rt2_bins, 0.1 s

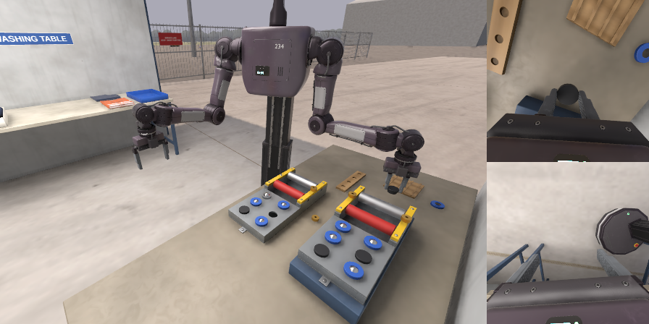R 490 -392 166, 0 0 -100, -93 38 0, 110. L 201 562 88, 0 1 -100, 11 99 1, 40. Base. Camera 1125 278 619, -81 -33 -48, -37 93 0

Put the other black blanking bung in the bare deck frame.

0 128 128 128 128 128 128 0 139 110 143 127 128 116 187 128 128 128
